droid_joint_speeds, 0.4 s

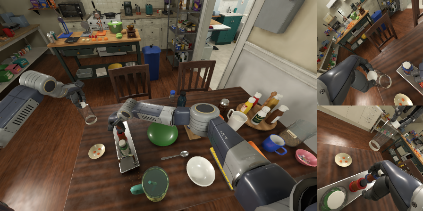R joints -11 72 -90 51 71 -42 8, 537 199 182, 0 0 -100, 55 84 0, 56, tips 15 11 124, 24 83 126, 6 83 125, -10 40 66, -22 39 60. L joints 60 76 -72 84 58 -72 25, 591 361 335, 0 0 -100, -99 -11 0, 24, tips 13 -27 124, 23 -66 125, 4 -66 125, -10 -43 56, -22 -42 51. Torso joints 664. Base. Camera 116 -3 777, 70 -5 -71, -7 -100 0

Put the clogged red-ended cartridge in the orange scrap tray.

[-0.12, -0.23, 0.03, -0.28, -0.03, 0.21, -0.17, 0.41, 0.000, 0.000, 0.000, 0.000, 0.000, 0.000, 0.000, 0.000, 0.000, 0.000, 0.000, 0.000, 0.000, 0.000, 0.000, 0.00, 0.00, 0.00, 0.00, 0.00, 0.00, 0.00, 0.91, 0.000, 0.000, 0.000, 0.000, 0.000, 0.000, 0.000, 0.000, 0.000, 0.000, 0.000, 0.000, 0.000, 0.000, 0.000, 0.000, 0.000, 0.000, 0.000]
